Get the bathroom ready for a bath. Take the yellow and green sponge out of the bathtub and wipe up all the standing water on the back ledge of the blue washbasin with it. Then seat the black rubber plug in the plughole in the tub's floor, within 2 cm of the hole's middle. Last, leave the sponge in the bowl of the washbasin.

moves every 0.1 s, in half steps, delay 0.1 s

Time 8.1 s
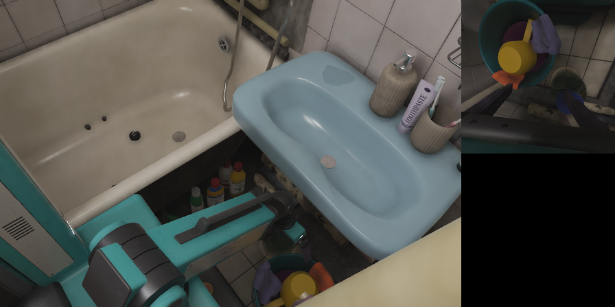C556 R556817374527596491442524578128e525735364

R398486492466504507500
R399478490466502507500
R403470488466500507500
R408466489468498506500
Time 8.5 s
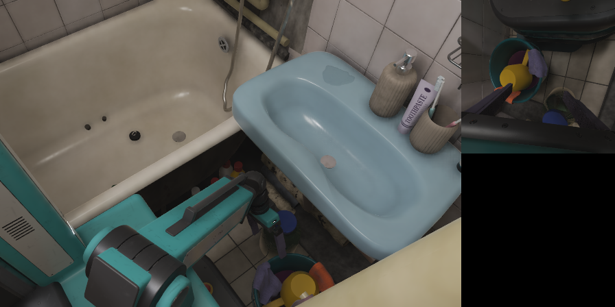C556 R536813372524591467443541571128e510735377

R411464487471498507500
R420464488475498508500
R437468492479498506500
R452476493484498504500
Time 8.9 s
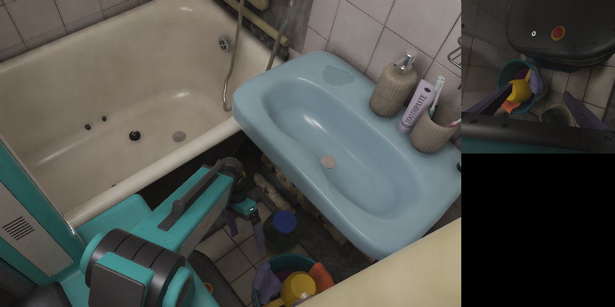C556 R519805370523584450441553561128e496733385

R473488496
R490496497497502503500
hold
hold
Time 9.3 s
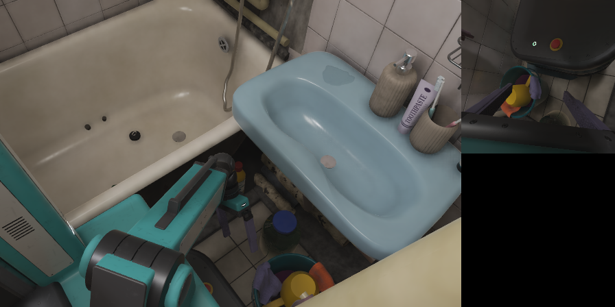C556 R514803369521581445440555558128e492732387

hold
R500496500
R500486500e500486500
R500470500e499470498
